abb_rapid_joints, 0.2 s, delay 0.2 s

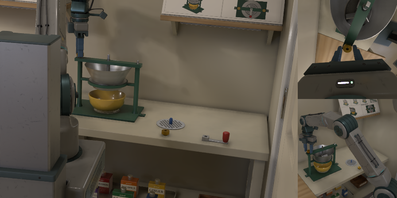R joints -18 37 -20 74 13 70 67, 658 60 1042, 2 0 -100, -94 -35 -2, 35. Torso joints 512. Camera -1149 -338 1468, 95 7 -31, 9 -99 6
MoveAbsJ [-18.1,37.3,-20.5,73.7,12.9,70.0,67.1], vmax, fine, tool0;
g_MoveTo 35.0;
Set_torso [511.7];

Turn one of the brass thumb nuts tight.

MoveAbsJ [-14.0,36.5,-13.5,73.8,8.3,69.5,39.2], vmax, fine, tool0;
